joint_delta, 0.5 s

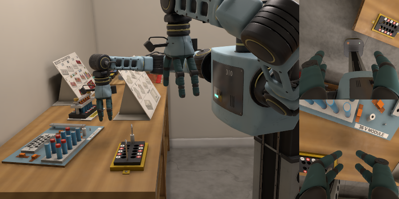R joints 71 69 -62 100 -95 101 -51, 466 -362 978, -1 1 -100, -18 -98 -1, 31, tips 19 -23 131, 19 23 131, -19 23 131, -19 -23 131. L joints 136 40 -92 115 -45 99 -11, 308 101 1187, 0 0 -100, 0 -100 0, 112, tips 19 66 131, 19 -66 131, -19 -66 131, -19 66 131. Torso joints 686. Base. Camera 586 878 1390, -23 -93 -28, -97 26 -5

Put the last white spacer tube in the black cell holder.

R503396475186421435258501t500500500i500500500m500500500r500500500 L500500500501501500501500 B500500500
